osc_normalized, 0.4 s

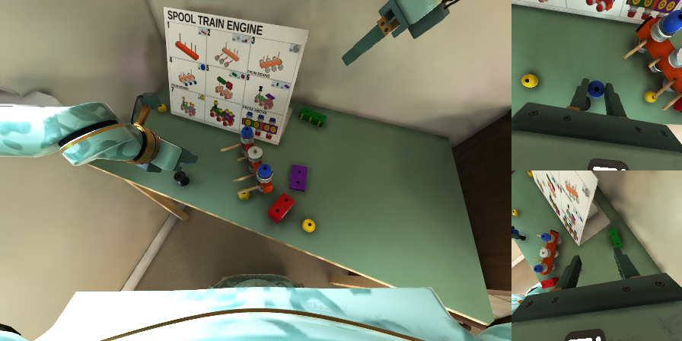R 593 -212 274, 35 36 -87, 71 -71 -1, 58. L 469 174 90, 44 -24 -87, -48 -88 -1, 29. Base. Camera 213 -1 447, 51 -1 -86, -1 -100 0

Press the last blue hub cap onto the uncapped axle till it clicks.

[0.000, 0.000, 0.000, 0.000, 0.000, 0.000, -0.06, -0.047, -0.552, 0.154, -0.009, -0.014, 0.003, 0.65, 0.000, 0.000, 0.000]
